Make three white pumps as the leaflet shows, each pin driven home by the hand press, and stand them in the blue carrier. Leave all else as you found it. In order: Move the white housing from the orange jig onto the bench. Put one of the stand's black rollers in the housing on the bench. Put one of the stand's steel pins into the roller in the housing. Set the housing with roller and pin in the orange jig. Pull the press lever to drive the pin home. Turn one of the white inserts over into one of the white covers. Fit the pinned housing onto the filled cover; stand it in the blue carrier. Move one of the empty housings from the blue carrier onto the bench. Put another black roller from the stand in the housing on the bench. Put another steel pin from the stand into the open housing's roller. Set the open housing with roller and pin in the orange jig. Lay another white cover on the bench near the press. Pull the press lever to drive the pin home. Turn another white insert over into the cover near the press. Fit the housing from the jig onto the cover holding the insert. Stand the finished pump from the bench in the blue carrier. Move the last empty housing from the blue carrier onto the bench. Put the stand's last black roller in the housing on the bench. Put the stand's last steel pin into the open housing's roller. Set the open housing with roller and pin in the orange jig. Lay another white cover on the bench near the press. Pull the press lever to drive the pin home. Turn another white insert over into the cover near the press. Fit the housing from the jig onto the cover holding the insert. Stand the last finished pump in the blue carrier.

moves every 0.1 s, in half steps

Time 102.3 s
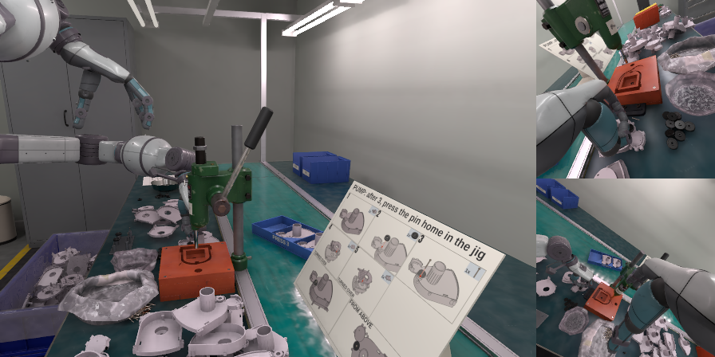C514 R408517452500600500597500526119t521486652i530630654m506630655e401491334 L436607502494599489434504575000t525452633i528435635m509445582e327553583

hold
L500492500
L499482499503500500500
L499472496509500497500
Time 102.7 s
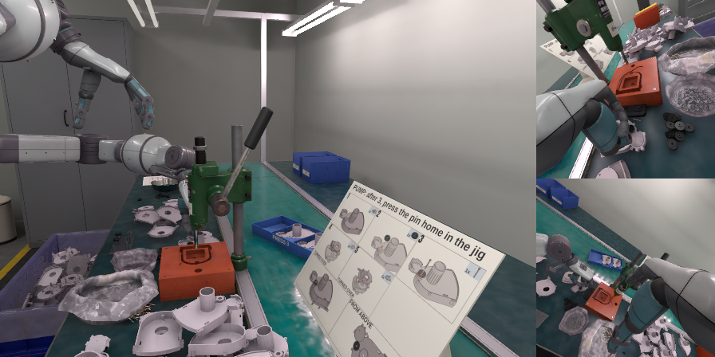C514 R408517452500600500597500526119t521486652i530630654m506630655e401491334 L436605502494599490434504575000t525452633i528435635m509445582e327552583

L497472494511500495500
L499480496e506478500
L500492500504500499500
hold
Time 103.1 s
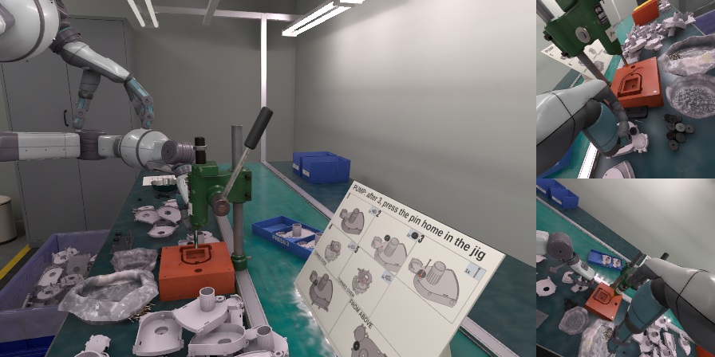C514 R408517451500600500597500526119t521486652i530630654m506630655e401491334 L436602501496600495434501576000t525452633i528435635m509445582e327549583

hold
hold
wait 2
L501512499499500501500
L501524499497502503500
